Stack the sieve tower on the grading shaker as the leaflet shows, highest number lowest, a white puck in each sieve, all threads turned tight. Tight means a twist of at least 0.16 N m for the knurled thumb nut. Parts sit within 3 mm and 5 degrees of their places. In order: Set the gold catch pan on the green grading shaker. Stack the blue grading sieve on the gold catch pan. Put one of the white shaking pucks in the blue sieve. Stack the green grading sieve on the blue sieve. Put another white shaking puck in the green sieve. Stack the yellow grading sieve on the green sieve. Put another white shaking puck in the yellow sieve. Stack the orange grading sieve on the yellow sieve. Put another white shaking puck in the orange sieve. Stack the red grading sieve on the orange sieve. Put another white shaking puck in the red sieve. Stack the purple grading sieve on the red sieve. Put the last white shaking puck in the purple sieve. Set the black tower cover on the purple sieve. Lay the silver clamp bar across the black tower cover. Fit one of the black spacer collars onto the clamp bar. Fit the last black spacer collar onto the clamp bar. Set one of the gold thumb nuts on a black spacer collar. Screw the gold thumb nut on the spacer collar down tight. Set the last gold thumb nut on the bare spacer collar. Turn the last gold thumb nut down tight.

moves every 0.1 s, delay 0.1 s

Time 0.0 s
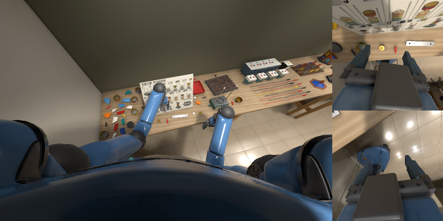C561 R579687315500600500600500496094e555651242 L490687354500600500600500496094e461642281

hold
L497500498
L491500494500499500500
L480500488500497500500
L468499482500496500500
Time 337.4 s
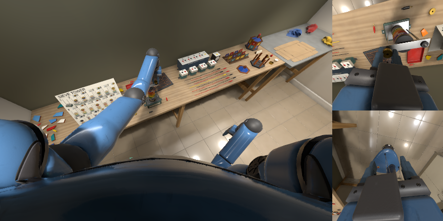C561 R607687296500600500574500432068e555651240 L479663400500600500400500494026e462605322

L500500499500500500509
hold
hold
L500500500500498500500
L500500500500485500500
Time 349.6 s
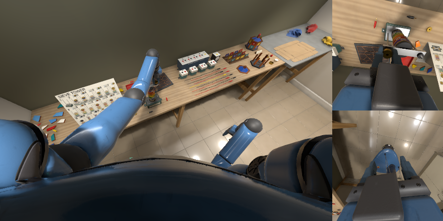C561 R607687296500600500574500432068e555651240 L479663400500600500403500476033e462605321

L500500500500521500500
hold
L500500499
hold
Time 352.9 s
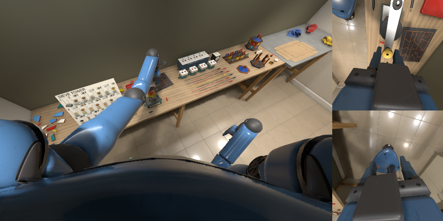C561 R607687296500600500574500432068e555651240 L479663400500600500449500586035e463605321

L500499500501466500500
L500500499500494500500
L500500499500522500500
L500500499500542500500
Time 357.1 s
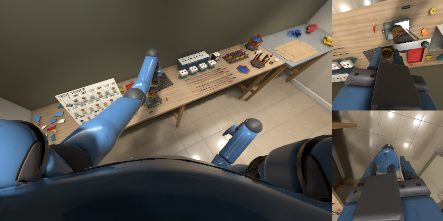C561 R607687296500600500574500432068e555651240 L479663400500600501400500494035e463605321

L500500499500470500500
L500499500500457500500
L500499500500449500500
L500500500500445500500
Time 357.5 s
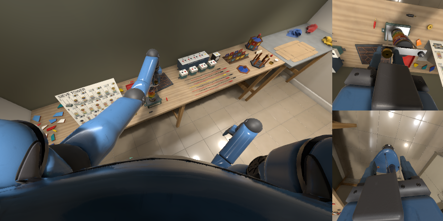C561 R607687296500600500574500432068e555651240 L479663400500600501416500446035e463605321

L500500499500444500500
L500499500500445499500
L500500500500445499500
L500500500500444500500
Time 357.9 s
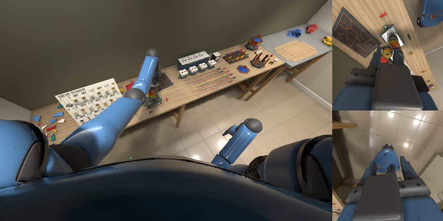C561 R607687296500600500574500432068e555651240 L479663400500600501484501401035e463605321

L500500499500444500500
L500499499500444500500
L500500500500444500500
L500499500500444500500
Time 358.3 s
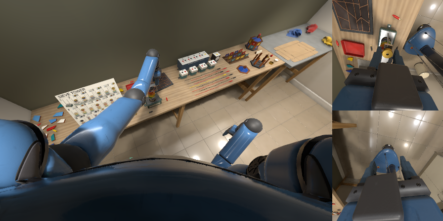C561 R607687296500600500574500432068e555651240 L479663400500600500564501423035e463605321

L500500500500444499500
L500500500500444499500
L500500500500444500500
L500499500500445500500
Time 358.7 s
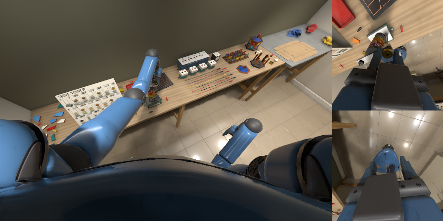C561 R607687296500600500574500432068e555651240 L479663400500600500600500498035e463605321

L500499499500445500500
L500500499500444499500
L500500500500444499500
L499500500500444500500
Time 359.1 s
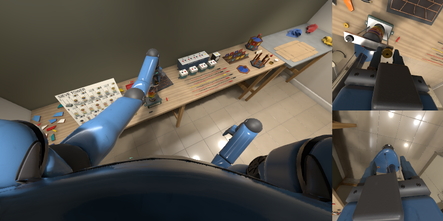C561 R607687296500600500574500432068e555651240 L479664400500600500568500573035e463605321

L500499500500444500500
L500500499500444500500
L500500500500446500486
L500500500500454500500
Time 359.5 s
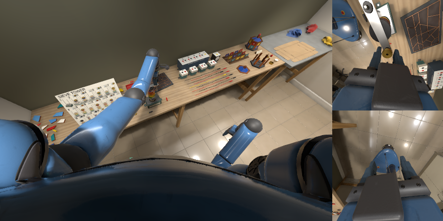C561 R607687296500600500574500432068e555651240 L479663400500600500490500600035e463605321

L500499500500466500500
L500499500500494500500
L500500500500522500500
L500500500500541500500
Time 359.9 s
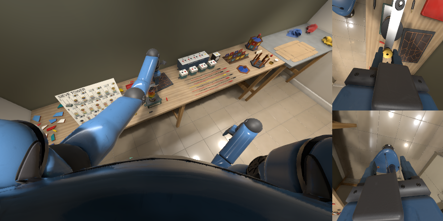C561 R607687296500600500574500432068e555651240 L479663400500600500462500593026e463605322

L500500500500551500500
L500500500500555500500
L500500500500556500500
L500500500500556500500
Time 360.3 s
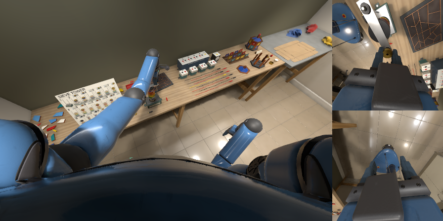C561 R607687296500600500574500432068e555651240 L479663400500600500537500593026e463605321

L500500500500556500500
L500500500500556500500
L500500500500556500500
L500500500500556500500
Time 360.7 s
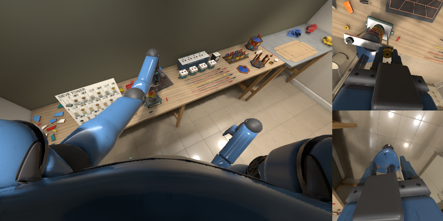C561 R607687296500600500574500432068e555651240 L479663400500600500594500533026e463605321

L500500500500556500500
L500500500500556500500
L500500500500556500500
L500500500500556500500
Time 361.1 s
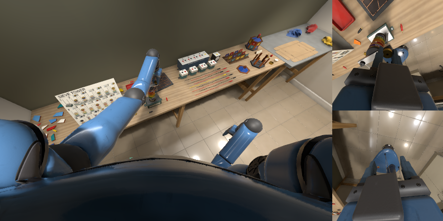C561 R607687296500600500574500432068e555651240 L479664400500600500587500451026e463605321

L500500500500556500500
L500500500500557500500
L500500500500557500500
L500500500500557500500
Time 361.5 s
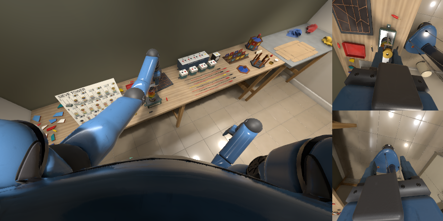C561 R607687296500600500574500432068e555651240 L479664400500600500521500402027e463605322

L499500500501555500500
L499500500501547500500
L500500500500537500500
L500500500500521500504
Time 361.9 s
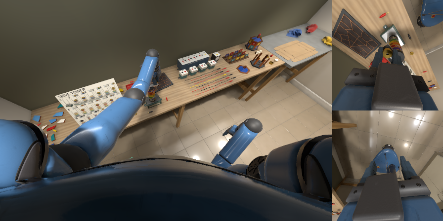C561 R607687296500600500574500432068e555651240 L479664400500600500449500414027e463605321

L500499500500507500500
L500499500500501500504
hold
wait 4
L500499500500516500500
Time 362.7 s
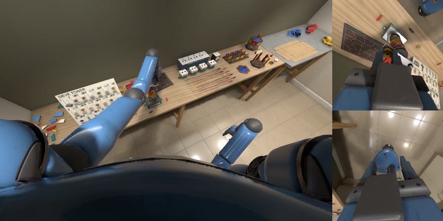C561 R607687296500600500574500432068e555651240 L479664400500600500439500421026e463605321

L500499500500529500500
L500500499500520500500
L500500499501508500500
hold
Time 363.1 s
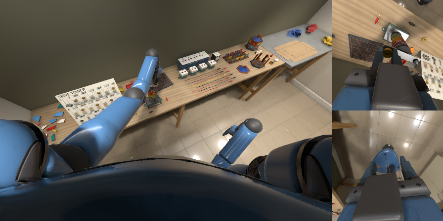C561 R607687296500600500574500432068e555651240 L479664400500600500420500439026e463605321

hold
L500500499499501500510
hold
L500500499500501500500
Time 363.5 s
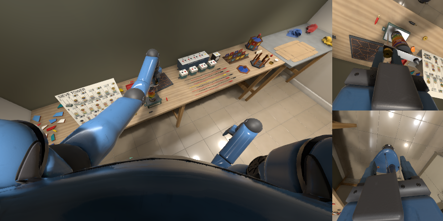C561 R607687296500600500574500432068e555651240 L479664400500600500420500440026e463605321

hold
hold
L500499500
L500498500
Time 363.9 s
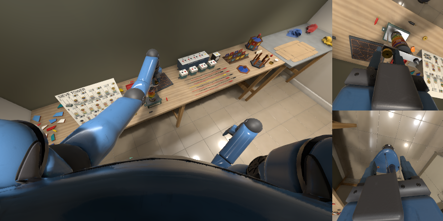C561 R607687296500600500574500432068e555651240 L479664400500600500419500441036e463605321

L500493500
L500488499500499501500
L501486495500496501500
L503489488500492500500
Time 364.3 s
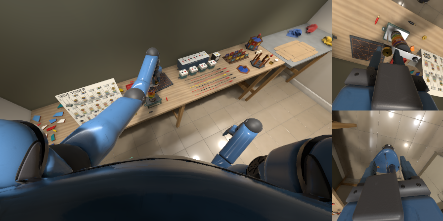C561 R607687296500600500574500432068e555651240 L479660399499600500420500440036e463606320

L504497477500483500500
L503506467499475500507
L498516459499467500500
L492524457500462500500
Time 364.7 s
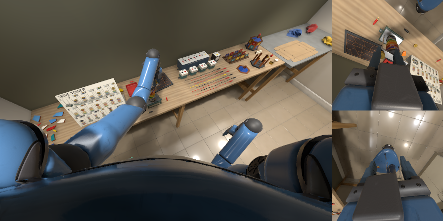C561 R607687296500600500574500432068e555651240 L480659390499600500437500423036e463616314

L485529461500460500500
L480530468499459500500
L475531476499459500500
L472531484500459500500
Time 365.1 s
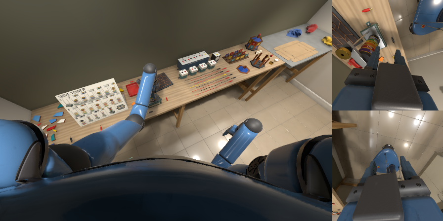C561 R607687296500600500574500432068e555651240 L473673372500600500499500400043e457634295

L469531489500459500500
L467531492500459500500
L466532494500460500500
L464533494500460500500
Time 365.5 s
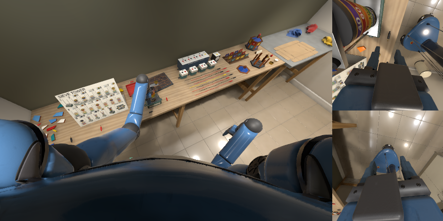C561 R607687296500600500574500432068e555651240 L459687367500600500558500419043e450639288

L462534492500459500500
L461533492500459501500
L461533492500460501500
L462531492500462500500
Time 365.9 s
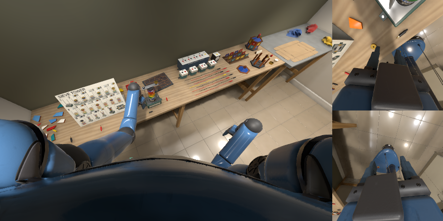C561 R607687296500600500574500432068e555651240 L445700365500600499592500461043e446641285

L467528493500468500500
L474525495500475501500
L484518497501484501500
L493511498501492500500
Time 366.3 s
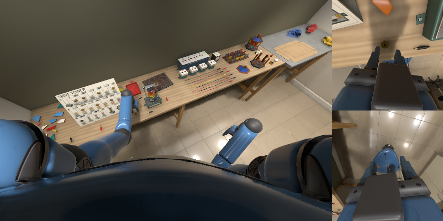C561 R607687296500600500574500432068e555651240 L430714362500600499599500513043e441641284

L498506499
L500503500
L500501500
hold
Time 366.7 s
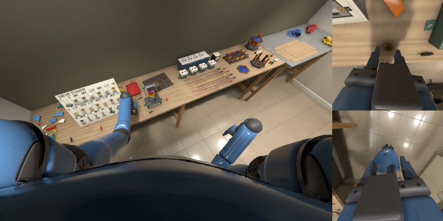C561 R607687296500600500574500432068e555651240 L428717361500600500599500517043e440641284

hold
L501505500
L502511500
L502515500
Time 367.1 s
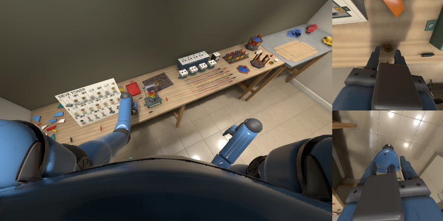C561 R607687296500600500574500432068e555651240 L429719361500600500599500517043e440641285

L501516501
L500512500
L500507500500500500460
L500503500500500500460
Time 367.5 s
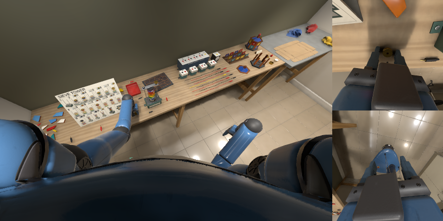C561 R607687296500600500574500432068e555651240 L429725361500600500599500517043e440640287

L500500500500500500460
L500499500
hold
L500500500500500500469
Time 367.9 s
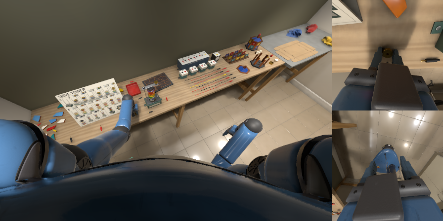C561 R607687296500600500574500432068e555651240 L429725361500600500599500517027e440640287

hold
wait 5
L500493500
L500485501
L502473504500498501500
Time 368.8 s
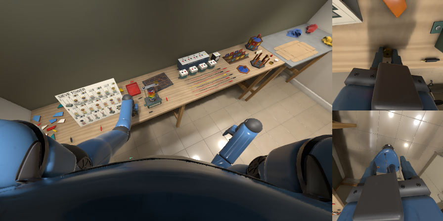C561 R607687296500600500574500432068e555651240 L429724361500600500599500517027e440640286

L505462509500496501500
L508453517500492500500
L510448525500489499500
L511448530499488500500
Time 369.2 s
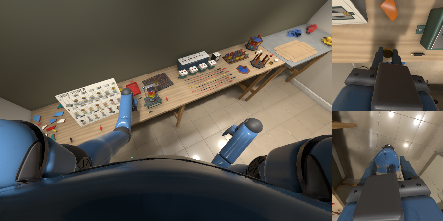C561 R607687296500600500574500432068e555651240 L431705367500600500597500526027e441638290

L512449532499487500500
L512449533500486500500
L513449532500485500500
L514448529500485500500
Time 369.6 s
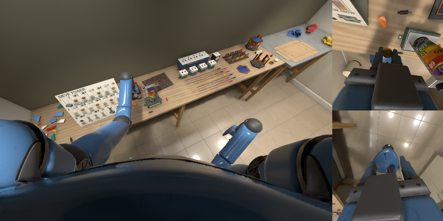C561 R607687296500600500574500432068e555650240 L437682381499600500589501545027e443628304

L515448526501485500500
L517454520500487500500
L519462513500490500500
L525472502500492500500
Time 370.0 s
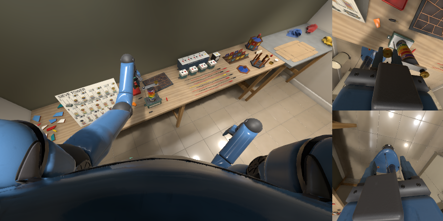C561 R607687296500600500574500432068e555651240 L444661392499600500578501563027e446618314

L530482492500492500500
L526494489500494500500
L517502491500497500500
L508506495
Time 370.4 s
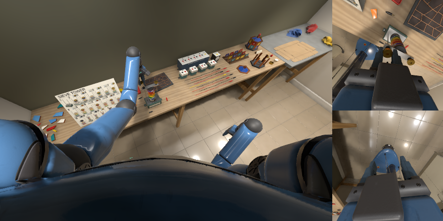C561 R607687296500600500574500432068e555651240 L455655389499600500571501570027e451619313

L502507498500499499500
L499506500
L499505500
L500503500
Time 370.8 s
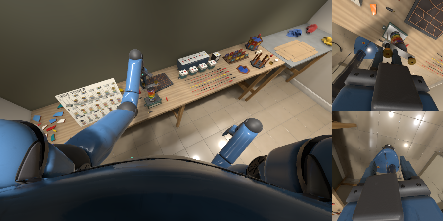C561 R607687296500600500574500432068e555651240 L456658389500600500570500571027e451620311

L501502500
hold
hold
L500500500
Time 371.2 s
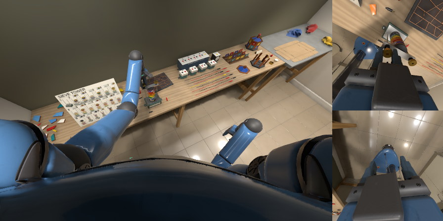C561 R607687296500600500574500432068e555651240 L456659389500600500570500571027e451621312

hold
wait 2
L499500499
L498501499
L498502499
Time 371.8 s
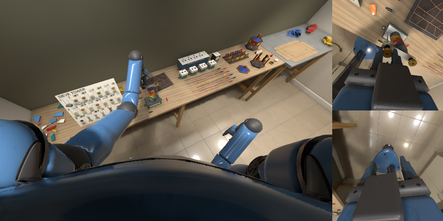C561 R607687296500600500574500432068e555651240 L456659389500600500570500571027e451621311

L499503499
L499503500
L500504500
L500504500
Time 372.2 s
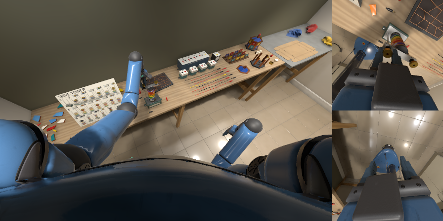C561 R607687296500600500574500432068e555651240 L456661389500600500570500571027e451621311

L500504499
L500503500
hold
hold
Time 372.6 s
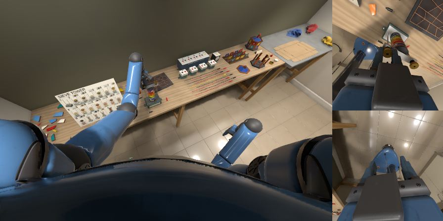C561 R607687296500600500574500432068e555651240 L456662389500600500570500571027e451621311

L499500500500514500500
L499500500500529500500
L499500500500540501500
L499500500500548501500
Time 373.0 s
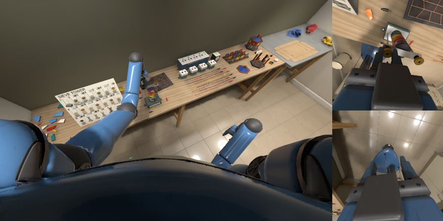C561 R607687296500600500574500432068e555651240 L455662389500600500592500540027e451621311

L499500500500552500500
L499500500500553500500
L499500500500553501500
L499500500500553501500
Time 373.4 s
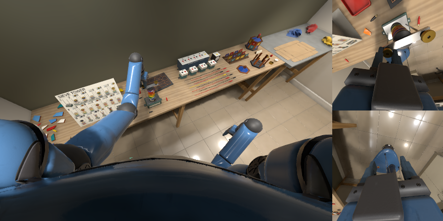C561 R607687296500600500574500432068e555651240 L455662389500600500592500462027e451621311

L499500500500553500500
L499500500500553500500
L499500500500553501500
L499500500500553501500
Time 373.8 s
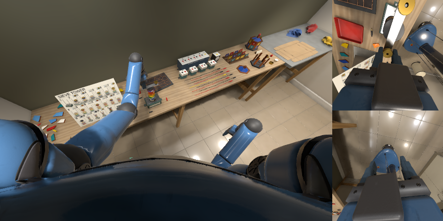C561 R607687296500600500574500432068e555651240 L455662389500600500536500407027e450621311

L499500500500553500500
L499500500500553500500
L499500500500553501500
L499500500500553500500
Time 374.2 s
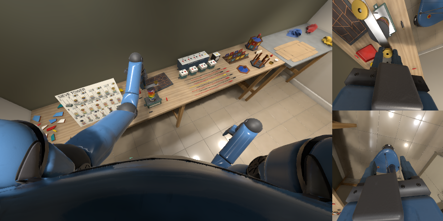C561 R607687296500600500574500432068e555651240 L455662389500600500458500409027e451621311

L499500500500553500500
L499500500500552500500
L499500500500544500500
L499500500500534500500
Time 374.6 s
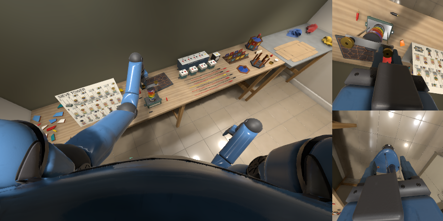C561 R607687296500600500574500432068e555651240 L455662389500600500407500463027e450621311

L499500500500519500500
L499500500500506501500
hold
L499500500500500500500
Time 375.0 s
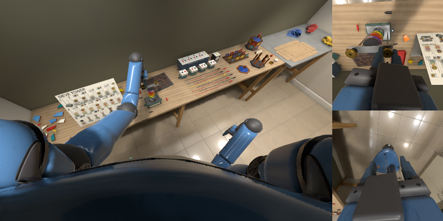C561 R607687296500600500574500432068e555651240 L455662389500600500402500479027e451621311

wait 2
L499500499500500500510
L500500499500497500508
L500500499500485500500
L500500499500471500500
L500500499500457500500
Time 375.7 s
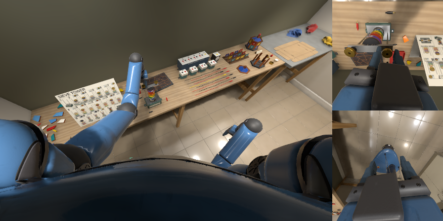C561 R607687296500600500574500432068e555651240 L456663388500600500407500464035e451622311

L500499500500448500500
L500499500500444500500
L500500500500443500500
L500500500500443500500
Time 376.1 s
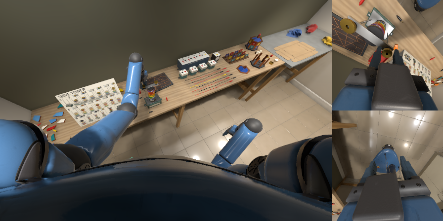C561 R607687296500600500574500432068e555651240 L455662388500600500459500409035e451622311

L500500500500443500500
L500499500500443500500
L500499499500443500500
L500500499500443500500
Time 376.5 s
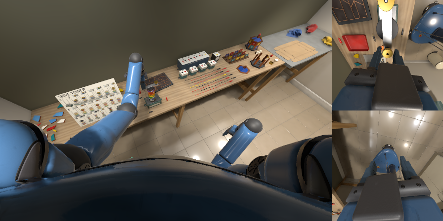C561 R607687296500600500574500432068e555651240 L455662389500600500544500410035e451622311

L500500500500443500500
L500500500500443500500
L500499500500443500500
L500500500500443500500
